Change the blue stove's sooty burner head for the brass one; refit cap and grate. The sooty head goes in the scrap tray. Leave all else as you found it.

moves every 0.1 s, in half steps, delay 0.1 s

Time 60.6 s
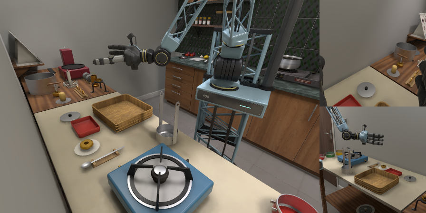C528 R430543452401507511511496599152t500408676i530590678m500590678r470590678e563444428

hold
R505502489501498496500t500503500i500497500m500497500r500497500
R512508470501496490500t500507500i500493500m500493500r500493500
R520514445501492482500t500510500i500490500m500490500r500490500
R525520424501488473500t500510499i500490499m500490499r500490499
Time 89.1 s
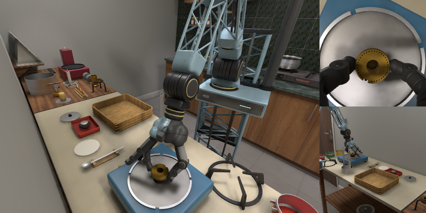C528 R499610341480593468410496544051t500462676i530603673m500536678r470596676e552452418

R500508500
R500506500
hold
hold
Rt500512497i500503498m500483496r500499500
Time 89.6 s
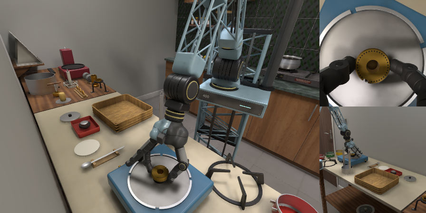C528 R499611340480593468410496544051t500462676i530603673m500536678r470596676e552453417

Rt500503499i500501499m500495499
R500500500t500499500i500501500m500501500r500501500
R500496500r500501500
R500482500t500499500
R500466500t500499500i500501499m500501500
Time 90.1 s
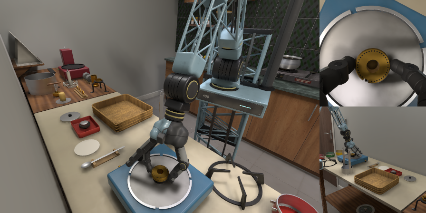C528 R499611340480593468410496544055t500460676i530603674m500538678r470596676e552452417

R500456502t500497500i500502499m500503500r500503498
R500458502t500494500i500510494m500506500r500512493
R498472500t500494500i500514491m500506500r500517490
Ri500509494r500516490
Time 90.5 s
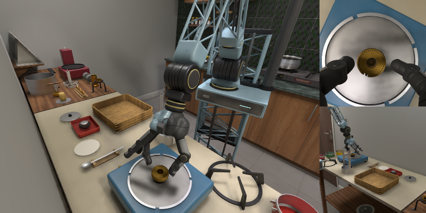C528 R499602341480592468410496544062t500457676i530609670m500542678r470603672e556449421

Ri500511491r500515490
Ri500509492r500512491
Ri500508493r500508493
Rt500493502m500507502
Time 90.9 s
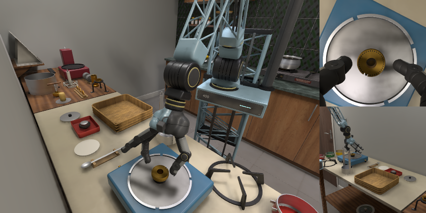C528 R499602340480593468410496544067t500454676i530621660m500544678r470622660e557448422

Rt500478505m500522504r500504497
Rt500463503m500531503r500503497
Rt500461498i500501499m500538498
Rt500475497r500505496
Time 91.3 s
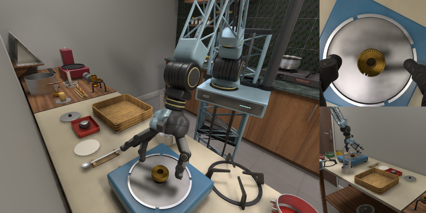C528 R499602340480593468410496544118t500428680i530624657m500569682r470621661e557448422

Rt500487497r500503497
Rt500492497
Rt500495498r500505496
R500500502t500499499m500499500r500505495
